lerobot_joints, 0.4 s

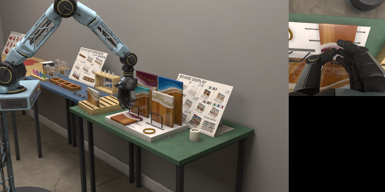R joints 15 38 24 104 -23 44 -104, 712 24 123, -2 -2 -100, -57 82 0, 0, tips 0 -11 176, 30 8 179, 0 11 179, -30 8 179. Torso joints 527. Base. Camera 595 -2060 812, 10 95 -29, 99 -10 0
{"j1.pos": 15.4, "j2.pos": 38.3, "j3.pos": 23.8, "j4.pos": 104.0, "j5.pos": -22.6, "j6.pos": 43.6, "j7.pos": -103.9, "grip.pos": 0, "thumb_x.pos": 0.0, "thumb_y.pos": -10.9, "thumb_z.pos": 175.8, "index_x.pos": 30.3, "index_y.pos": 8.0, "index_z.pos": 178.6, "middle_x.pos": 0.0, "middle_y.pos": 11.3, "middle_z.pos": 179.3, "ring_x.pos": -30.3, "ring_y.pos": 8.0, "ring_z.pos": 178.7, "t1.pos": 526.8, "forward.pos": 0.0, "left.pos": 0.0, "turn_left.pos": 0.0}

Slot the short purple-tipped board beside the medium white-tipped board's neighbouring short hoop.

{"j1.pos": 15.5, "j2.pos": 38.3, "j3.pos": 23.8, "j4.pos": 104.0, "j5.pos": -22.6, "j6.pos": 43.6, "j7.pos": -103.9, "grip.pos": 97, "thumb_x.pos": 0.0, "thumb_y.pos": -91.6, "thumb_z.pos": 176.5, "index_x.pos": 30.3, "index_y.pos": 123.9, "index_z.pos": 158.1, "middle_x.pos": 0.0, "middle_y.pos": 79.2, "middle_z.pos": 182.3, "ring_x.pos": -30.3, "ring_y.pos": 124.1, "ring_z.pos": 157.2, "t1.pos": 526.8, "forward.pos": 0.0, "left.pos": 0.0, "turn_left.pos": 0.0}
